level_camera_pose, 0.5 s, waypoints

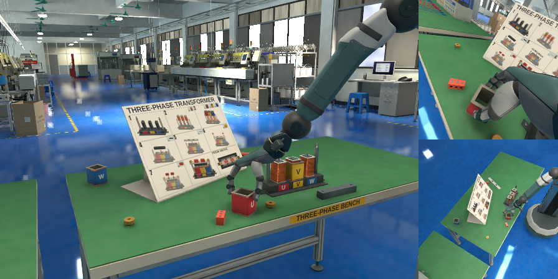R 91 361 884, -18 95 -24, -81 -1 59, 61, tips 15 9 125, 21 87 126, 4 83 126. Base. Camera 416, 0 23 97, 100 1 0
R523590471482595476419499559061t500500500i500500500m500500500 B500500500

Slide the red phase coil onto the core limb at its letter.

R523590471482595476419499559053t500501500i500491500m500495500
